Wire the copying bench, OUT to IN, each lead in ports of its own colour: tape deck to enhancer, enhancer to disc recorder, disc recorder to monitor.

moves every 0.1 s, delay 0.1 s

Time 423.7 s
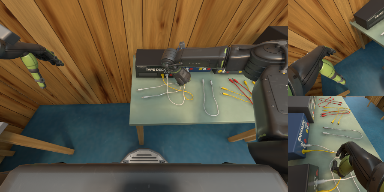C554 R555606362510587548583519447007t518531606i518563608m506544574r490540566l478539560e583538308 L411558324500600500499500400096t515512623i521394624m504394625r487393622l472396602e362542250 E500554

R520498488498517498500
R520498488498518499500e503496498
R520499488498517499500e502492498
R520498488498517499500e504494497
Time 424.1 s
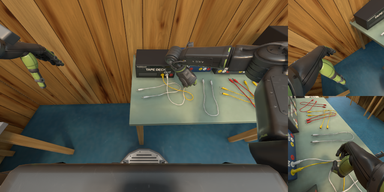C554 R564606357524588541566516427007t518531606i518563608m506544574r490540566l478539559e585536307 L411558324500600500499500400096t515512623i521394624m504394625r487393622l472396602e362542250 E500554

R520498488498517500500e505496497
R521498488498517500500e504493497
R521498488498517500500
R520498488498517500500
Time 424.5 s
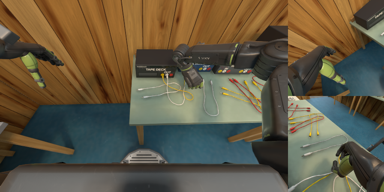C554 R573605351534589530545513412007t518531606i518563608m506544574r490540566l478539559e588534306 L411558324500600500499500400096t515512623i521394624m504394625r487393622l472396602e362542250 E500554

R519498489497517500500
R519499489497515500500
R516499491498512500500
R511499493499509500500
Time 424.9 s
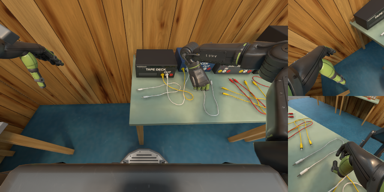C554 R582605346540590518522509403007t518531606i518563608m506544574r490540566l478539559e591535304 L411557324500600500499500400096t515512623i521394624m504394625r487393622l472396602e362542250 E500554

R505499496500505500500
hold
hold
hold
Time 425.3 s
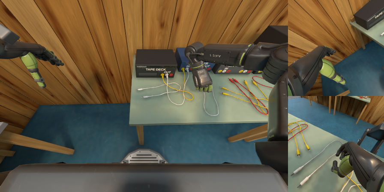C554 R583605344541590515516509402007t518531606i518563608m506544574r490540566l478539559e592536303 L411558324500600500499500400096t515512623i521394624m504394625r487393622l472396602e362542250 E500554

hold
B500498500
R501499499 B501493500
B502485500
B502476500
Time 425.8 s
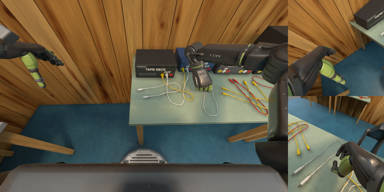C554 R584605345541590515516509402007t518531606i518563608m506544574r490540566l478539559e594536303 L411558324500600500499500400096t515512623i521394624m504394625r487393622l472396602e364542251 E500554

B502468500
B503461500
B504455500
B505450500
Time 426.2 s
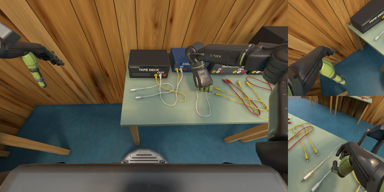C554 R584605344541590515516509402007t518531606i518563608m506544574r490540566l478539559e596536303 L412557324500600501499501400096t515512623i521394624m504394625r487393622l472396602e365542251 E500554

B505444500
B506440500
B506437500
B506434500
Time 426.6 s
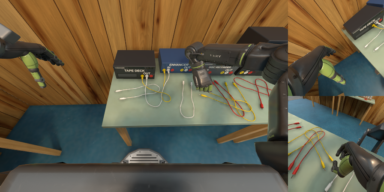C554 R584605345541590515516509402007t518531606i518563608m506544574r490540566l478539559e596536303 L411558324500600500499500400096t515512623i521394624m504394625r487393622l472396602e366542251 E500554

B506432500
B506432500
B506432499
B506433500
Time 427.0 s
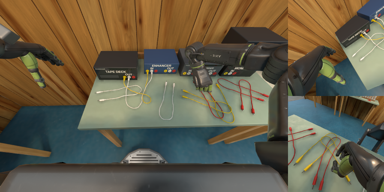C554 R584605344541590515516509402007t518531606i518563608m506544574r490540566l478539559e596536303 L411557324500600500499500400096t515512623i521394624m504394625r487393622l472396602e366542251 E500554

B506436500
B505439500
B505443500
B505448500
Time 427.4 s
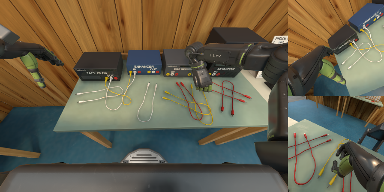C554 R583605344541590515516509402007t518531606i518563608m506544574r490540566l478539559e595536303 L411557324500600500499500400096t515512623i521394624m504394625r487393622l472396602e365542250 E500554

B504453500
B503460500
B503467500
B503474500
